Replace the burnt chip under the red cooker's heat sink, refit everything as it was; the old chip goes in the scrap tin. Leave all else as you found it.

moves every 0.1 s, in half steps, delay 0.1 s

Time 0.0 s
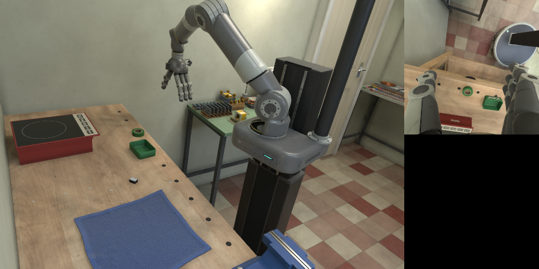C527 R480631624500600500570500429152t500408676i530590678m500590678r470590678e513525538

hold
B500500498
B500500494
B500500487
B500500481
B500500475
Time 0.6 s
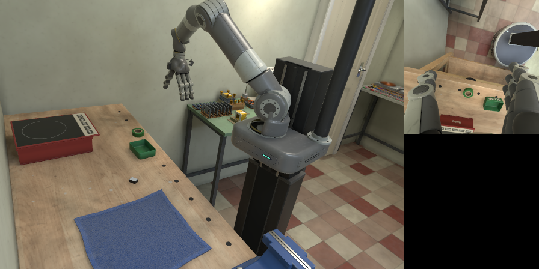C527 R483631627500600500568500427152t500408676i530590678m500590678r470590678e513525540

R502500501 B500500469
B500500463
B500500458
R502500501 B500500452
B500500447
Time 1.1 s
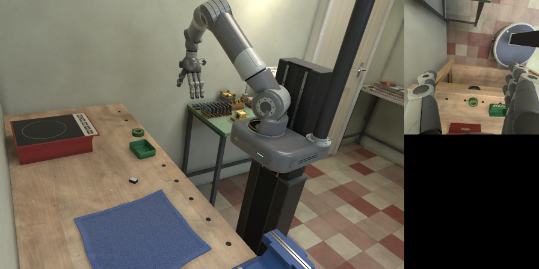C527 R496631639500600500559500419152t500408676i530590678m500590678r470590678e516525549

B500500442
B500500439
B500500435
B500500431
R502498501 B500500427
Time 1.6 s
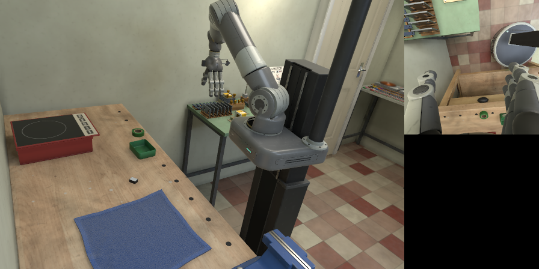C527 R530631658500600500536500407152t500408676i530590678m500590678r470590678e525525565

B500500424
B500500422
R500500500 B500500420
B500500419
B500500417
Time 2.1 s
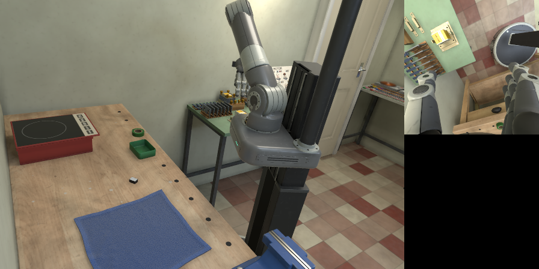C527 R574631669500600500507500400152t500408676i530590678m500590678r470590678e542525581

B500500417
B500500417
B500500417
B500500417
B500500418
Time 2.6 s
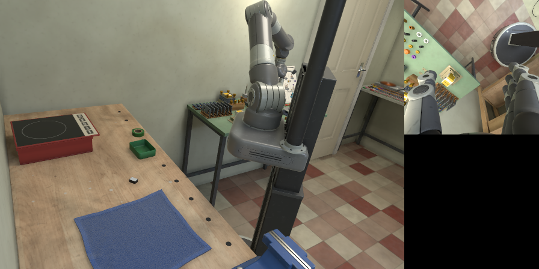C527 R618631666500600500478500402152t500408676i530590678m500590678r470590678e564525592

B500500421
B500500423
B500500425
B500500429
B500500432
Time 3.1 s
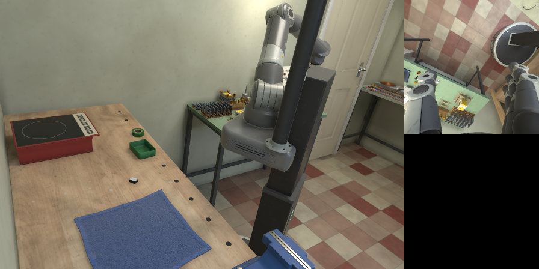C527 R665631648500600500448500415152t500408676i530590678m500590678r470590678e588525596

B500500436
B500500440
B500500445
B500500450
R497500501 B500500455
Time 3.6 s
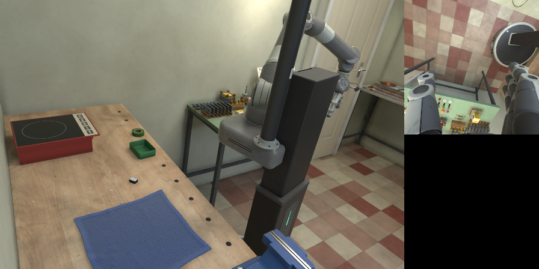C527 R693631627500600500429500429152t500408676i530590678m500590678r470590678e607525594

B500500460
B500500466
B500500472
B500500478
B500500484
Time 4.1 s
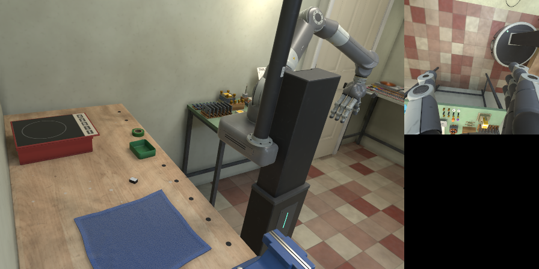C527 R707631612500600500420500440152t500408676i530590678m500590678r470590678e617525590

R497500501 B500500490
hold
B506500500
B516500501
B528500500
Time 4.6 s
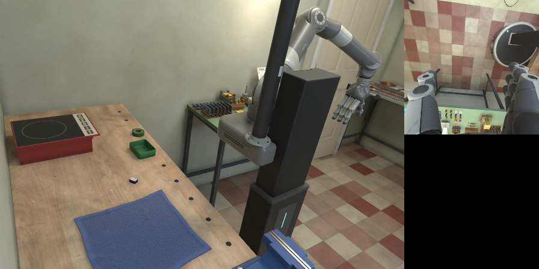C527 R708631610500600500419500442152t500408676i530590678m500590678r470590678e619525590

B538500500
B547500500
B554500500
B559500500
B563500500
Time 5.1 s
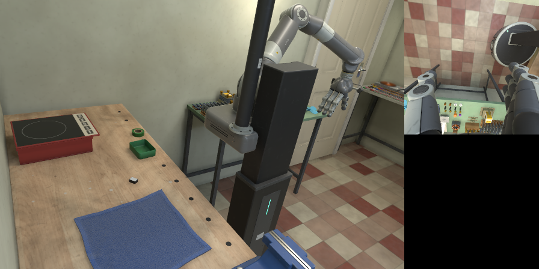C527 R694631630500600500419500442152t500408676i530590678m500590678r470590678e606525608

B564500500
B563500500
B561500500
B557500499
B549500499
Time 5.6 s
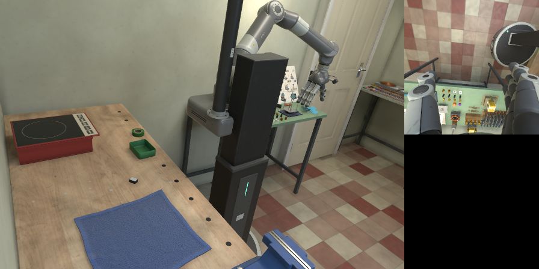C527 R673631659500600500419500442152t500408676i530590678m500590678r470590678e586525636

B540500500
B531500500
B521500500
B510500500
B502500507
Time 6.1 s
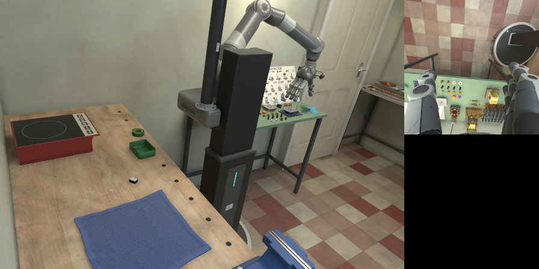C527 R663631673500600500419500442152t500408676i530590678m500590678r470590678e574525653

B499500521
R499498502 B499500538
B500500551
R497500503 B500500560
R498500499 B500500565
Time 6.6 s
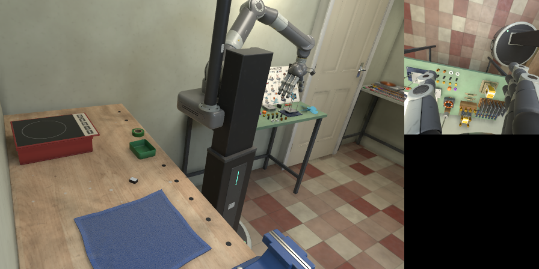C527 R650631688500600500427500432152t500408676i530590678m500590678r470590678e566525656

R498500499 B500500566
B500500561
B500500551
B500500538
R503500499 B500500522
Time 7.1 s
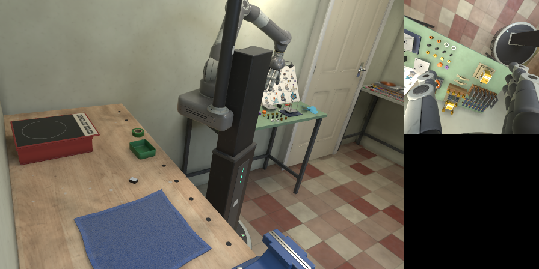C527 R625631708500600500443500418152t500408676i530590678m500590678r470590678e548525660

R503500499
R505500498 B500500501
B500500502
B500500504
B500500506
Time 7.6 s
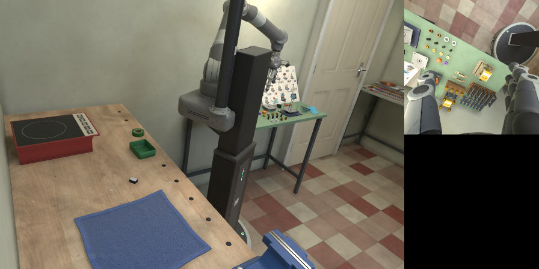C527 R621631712500600500446500416152t500408676i530590678m500590678r470590678e545525660

B500500507
B500500508
B500500510
B500500511
B500500512
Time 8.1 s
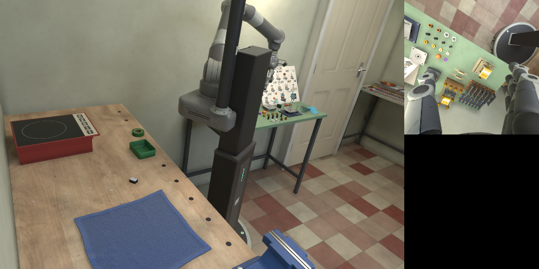C527 R617631714500600500449500414152t500408676i530590678m500590678r470590678e543525660

B500500513
B500500514
B500500515
B500500516
B500500516
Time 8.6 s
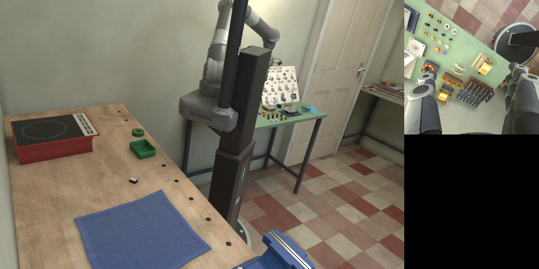C527 R610631717500600500453500412152t500408676i530590678m500590678r470590678e538525660

B500500517
B500500517
B500500517
B500500517
B500500518
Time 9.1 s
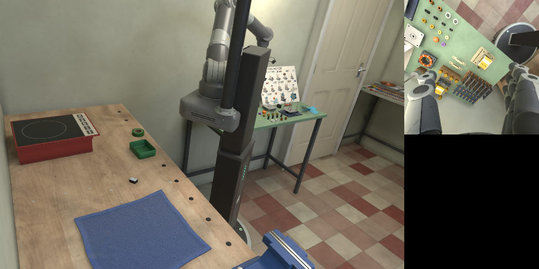C527 R600631722500600500460500408152t500408676i530590678m500590678r470590678e533525660

B500500517
B500500517
B500500516
B500500516
B500500515
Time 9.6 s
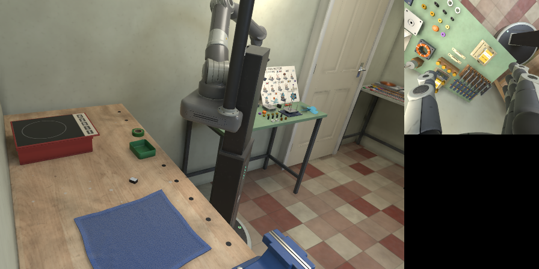C527 R591631725500600500466500406152t500408676i530590678m500590678r470590678e528525659

B500500514
B500500513
B500500512
B500500511
B500500510
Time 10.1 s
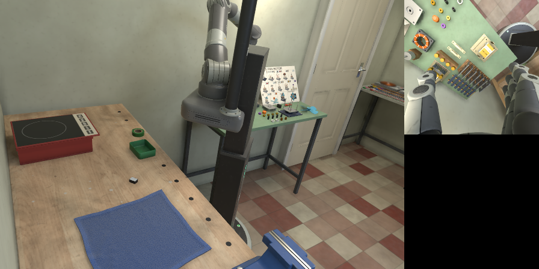C527 R583631728500600500471500404152t500408676i530590678m500590678r470590678e524525658

B500500509
B500500507
B500500506
B500500504
B500500503
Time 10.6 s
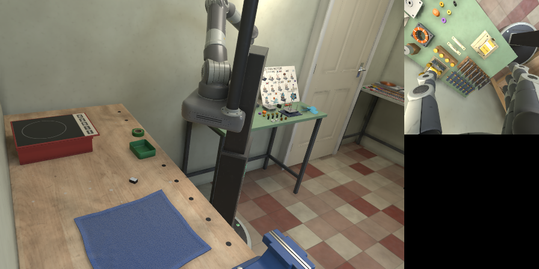C527 R579631729500600500474500404152t500408676i530590678m500590678r470590678e522525658

hold
hold
hold
hold
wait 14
R479510499499494504500t500505500i500494500m500494500r500494500
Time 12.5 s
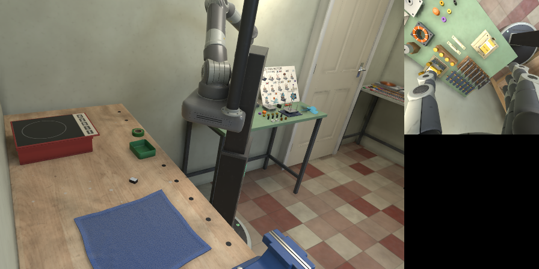C527 R579631729500600500474500403152t500408676i530590678m500590678r470590678e521525657

R455522496498486510500t500512500i500488500m500488500r500488500
R429532495497476514500i500489500m500489500r500489500
R415538494498472516500t500510499i500490499m500490499r500490499
R407542492497470520500t500508499i500490499m500490499r500490499
R404542488497470520500t500507500i500489500m500489500r500489500
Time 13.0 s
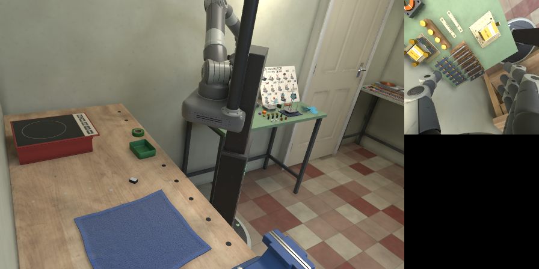C527 R561639728489599497493496400131t500421676i530575678m500575678r470575678e520525657

R404542484497470520500t500506500i500488500m500488500r500488500
R402538481499470521500t500507500i500488500m500488500r500488500
R404534478498470523500t500508500i500488500m500488500r500488500e504502501
R405532476498470523500t500508499i500488500m500488500r500488500e505504504
R406532472500472523500t500509499i500488500m500488500r500488500e501504504
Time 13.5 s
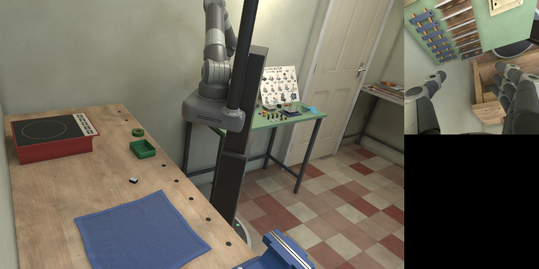C527 R534650723472595489523495403104t500431676i530558678m500558678r470558678e519526658

R403530469500472523500t500510500i500488500m500488500r500488500e499504504
R404526465501472522500t500510500i500488500m500488500r500488500e499504504
R407524464503472522500t500511500i500488500m500488500r500488500
R406522459502474524500t500511500i500488500m500488500r500488500
R408520456502474524500t500510500i500488500m500488500r500488500
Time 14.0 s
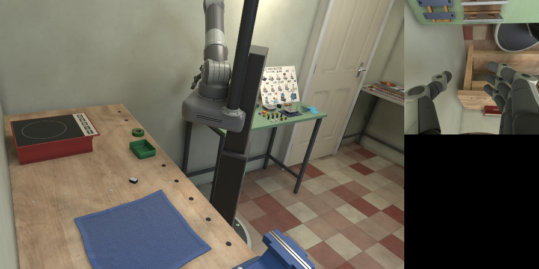C527 R507658713457588480549504413073t500444676i530540678m500540678r470540678e518527659

R409518452504474525500t500512500i500489500m500489500r500489500
R408516449503476527500t500512500i500495500m500495500r500495500
R411514446503476527500t500512500i500496500m500496500r500496500
R414510445504476525500t500512500
R414508443504478525500t500512500
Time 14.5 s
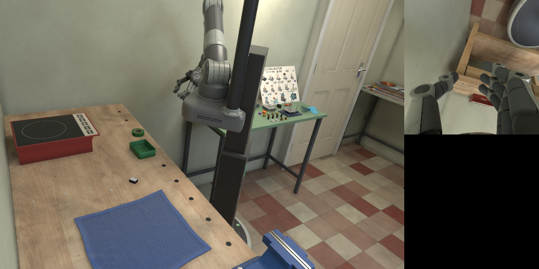C527 R481662699443576470566521428045t500460676i530529678m500529678r470529678e517530661

R414506439505478527500t500508498i500495499m500495499r500495499e505510508
R417504436505478527500t500503500i500499500m500499500r500499500e507510509
R422500433505480527500t500506498i500497499m500497499r500497499
R421498431505482527500t500513496i500495498m500495498r500495498
R422496429507482528500t500501500i500502500m500502500r500502500
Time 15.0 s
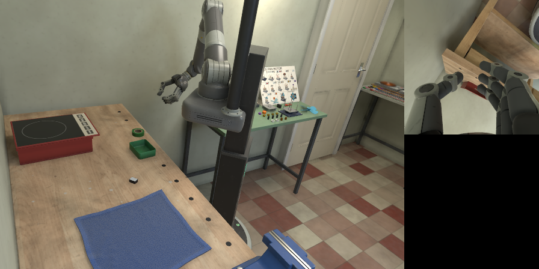C527 R458663681433562460572541444031t500470675i530525677m500525677r470525677e517532663

R427494426507482528500
R429490425507484528500
R430488423507486526500i500502501m500502501r500502501e502516511
R433486420507486526500t500499501
R438484418507486528500
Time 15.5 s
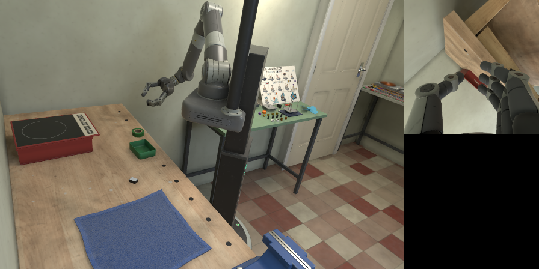C527 R439660662426548453567561457033t500471675i530527678m500527678r470527678e516536665

R439482416507488528500
R440482414509490529500
R445482412509490529500e501532520
R450490409509490529500e499546525
R451496407509492529500e494554528
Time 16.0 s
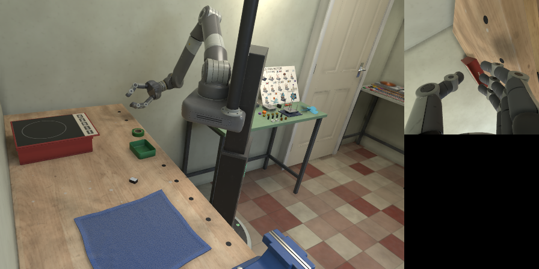C527 R420655636421530447550582471034t500470676i530527678m500527678r470527678e515542669

R453500406511494528500e492564529
R459502404511494528500e491572531
R464502402511496528500
R467502398512498526500
R470502395512498526500
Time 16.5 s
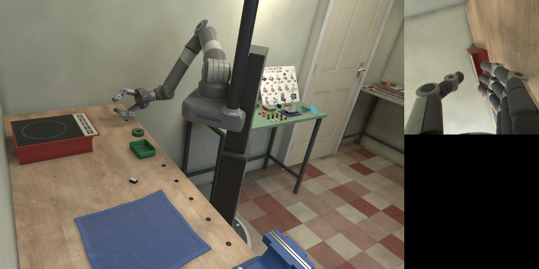C527 R408654609418514445527595483034t500470676i530527678m500527678r470527678e512561677

R475500395514498526500
R481500395514500524500
R487502395515500523500e468598501
R485518407513500517500
R480532427509500512500
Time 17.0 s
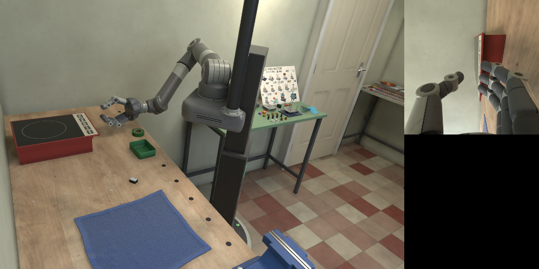C527 R402654583417503445506600496034t500470676i530527678m500527678r470527678e504587680

R479540454504500506500
R482538479
R492522493
hold
hold
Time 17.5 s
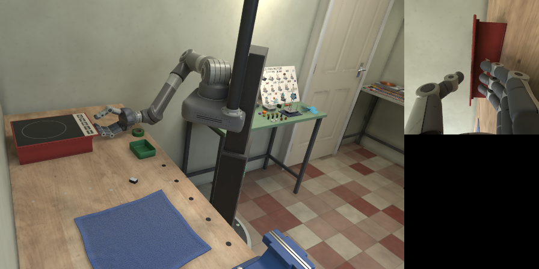C527 R398662571417500445500600499034t500470676i530527678m500527678r470527678e495602677

hold
R485498495502500501500t500505500i500495500m500495500r500495500
R471496487502498501500
R468498482t500505500i500495500m500495500r500495500e474502490
R475500482t500505500i500495500m500495500r500495500e480510491
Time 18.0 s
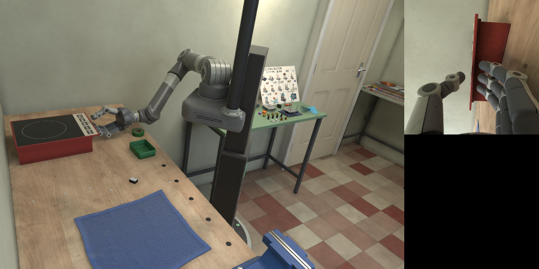C527 R394662570417500444500600500028t500473676i530524678m500524678r470524678e492602676

R480500486t500505500i500495500m500495500r500495500
R483500489t500502500i500499500m500499500r500499500
R488500493t500507498i500496499m500496499r500496499
R491500495t500502500i500498500m500498500r500498500
Rt500506498i500496499m500496499r500496499
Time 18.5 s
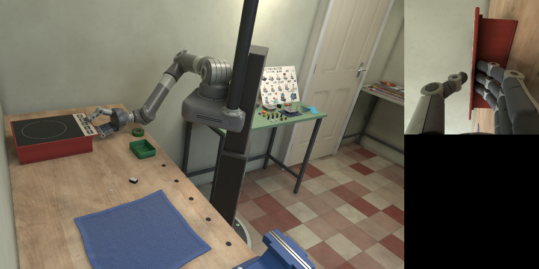C527 R389662566417500444500600500015t500480675i530519678m500519678r470519678e487603673

Rt500511496i500493498m500493498r500493498
R500498500t500499501i500500501m500500501r500500501
Rm500502501r500502501
Rt500500501i500499500m500499500r500499500
Rt500515494i500491497m500491497r500491497
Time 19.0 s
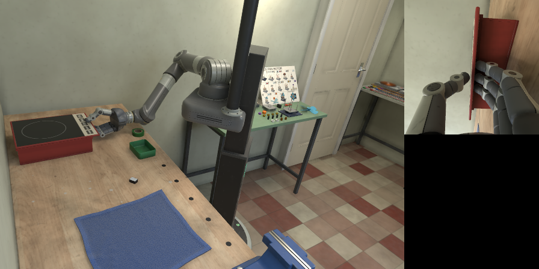C527 R388662566417500444500600500010t500483675i530516678m500516678r470516678e487603673

Rt500528486i500484494m500484494r500484494
Rt500528484i500483493m500483493r500483493
hold
Rt500527484i500482492m500482492r500482492
hold
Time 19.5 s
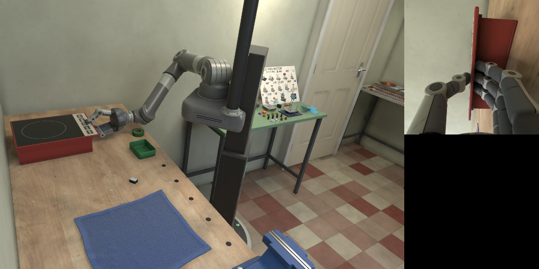C527 R388662566417501444501600501003t500488673i530515678m500515678r470515678e486603673

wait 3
R501496498
hold
hold
R500496500499500504500
hold
R500494500
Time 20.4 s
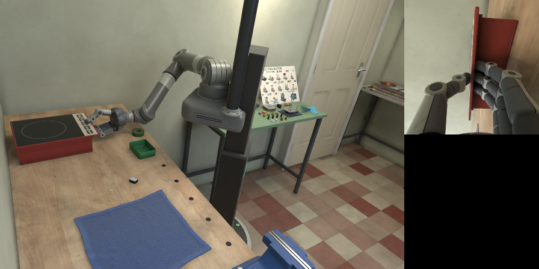C527 R388662566417502444501600501003t500488673i530515678m500515678r470515678e486602673

R500478500498500506500
R502456501495500509500
R500436500494500511500e516490508
R500426500493500512500
R501434498491500512500
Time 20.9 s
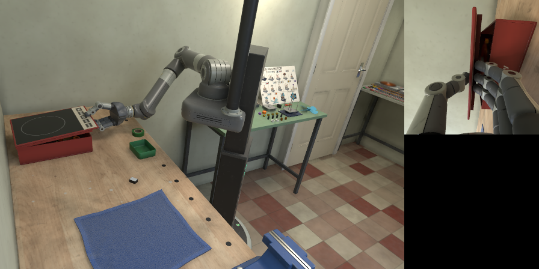C527 R388651566417498444498600500005t500487675i530515678m500515678r470515678e488598674

R498452499492500510500
R498474499
hold
hold
hold
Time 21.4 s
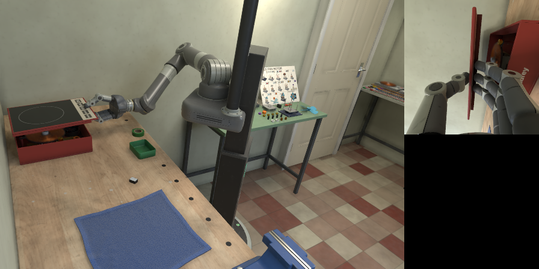C527 R388643566417494444495600497005t500487675i530515678m500515678r470515678e489593675

R501498498495500507500
R503496503
R512496519
R524498539495498507500
R539498563e565486526
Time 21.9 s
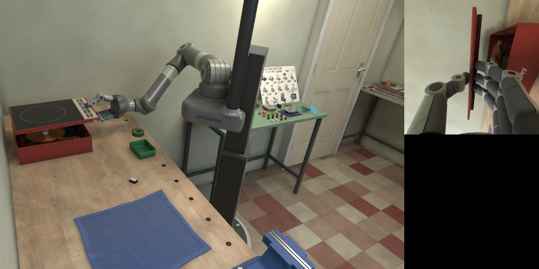C527 R390643569417493444494600496005t500487675i530515678m500515678r470515678e491594676

R548498579495498507500
R551496587495498507500
R551496587e579464518
R551498589495498507500e574468512
R552498589495496507500e567468508
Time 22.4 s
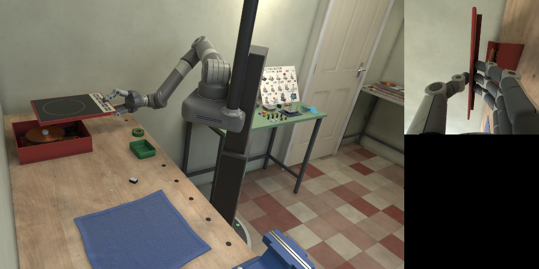C527 R404643591418491443493600495005t500487675i530515678m500515678r470515678e510583681

R551498589495496507500e562466506
R551498589e559474502
R551500589495498507500e553478500
R552498589495498509500e551484500
R552498589493496508500e549490499
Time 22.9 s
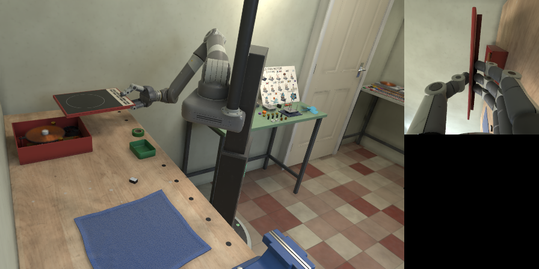C527 R418643616420490441492599495005t500487675i530515678m500515678r470515678e526571681

R551500589e543496499
R549508588495498507500e538508501
R545522580495498507500e537526505
R535548562e522554510
R521568542e508574514
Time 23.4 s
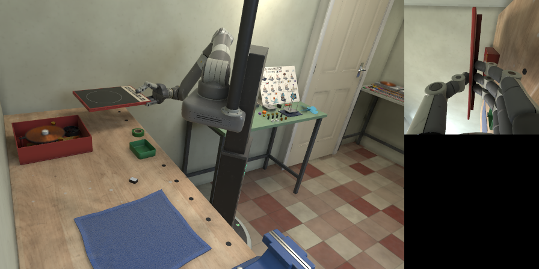C527 R432647639422488439491599493005t500487675i530515678m500515678r470515678e536569680

R510580521496500505500e500580513
R502582507497500503500e497580509
R500580500497500501500e493578506
R499576497499500502500
R501562498499500502500
